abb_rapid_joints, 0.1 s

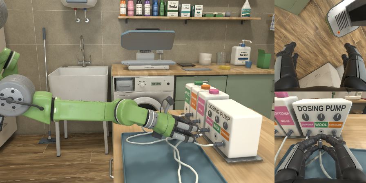R joints 69 -36 87 31 -14 -15 113, 278 -752 68, 27 -90 -35, -96 -29 0, 0, tips 19 -3 147, 18 6 148, -18 11 146, -18 -13 146. L joints -40 -10 51 77 107 162 116, 385 -57 35, 0 0 -100, -86 51 0, 126, tips 18 74 147, 18 -74 147, -18 -74 147, -18 74 147. Torso joints 740. Base. Camera -464 -622 400, 96 8 -26, 8 -100 1
T_ROB_R: MoveAbsJ [68.7,-36.0,87.4,30.8,-14.4,-15.2,113.1], vmax, fine, tool0;
T_ROB_R: g_MoveTo 0.0;
T_ROB_R: Set_thumb [18.6,-3.3,147.0];
T_ROB_R: Set_index [18.4,6.4,147.9];
T_ROB_R: Set_middle [-18.4,11.5,146.3];
T_ROB_R: Set_ring [-18.4,-13.0,146.4];
T_ROB_L: MoveAbsJ [-39.7,-9.8,50.9,76.5,107.5,162.2,116.2], vmax, fine, tool0;
T_ROB_L: g_MoveTo 126.1;
T_ROB_L: Set_thumb [18.4,74.0,146.6];
T_ROB_L: Set_index [18.4,-74.1,146.5];
T_ROB_L: Set_middle [-18.4,-74.1,146.5];
T_ROB_L: Set_ring [-18.4,74.1,146.5];
Set_torso [740.0];
Set_base [0.0,0.0,0.0];

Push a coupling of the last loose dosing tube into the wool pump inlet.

T_ROB_R: MoveAbsJ [68.4,-33.4,85.0,31.1,-16.6,-16.1,115.9], vmax, fine, tool0;
T_ROB_R: Set_thumb [18.6,16.7,135.6];
T_ROB_R: Set_index [18.4,-24.1,129.2];
T_ROB_R: Set_middle [-18.4,-16.0,131.7];
T_ROB_R: Set_ring [-18.4,14.4,131.9];
